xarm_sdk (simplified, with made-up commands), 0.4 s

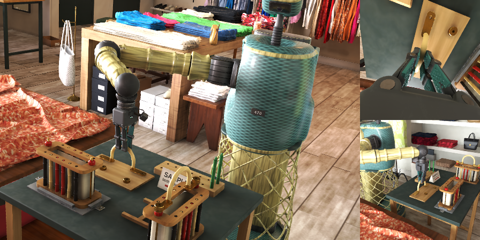R 675 -395 101, 0 1 -100, 98 -20 0, 12. Base. Camera 2037 277 801, -88 -30 -36, -36 93 10
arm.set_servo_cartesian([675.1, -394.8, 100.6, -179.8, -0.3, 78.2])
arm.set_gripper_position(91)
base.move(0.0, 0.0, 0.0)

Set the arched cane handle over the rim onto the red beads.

arm.set_servo_cartesian([681.7, -395.8, 181.1, -179.9, -0.2, 78.2])
arm.set_gripper_position(0)
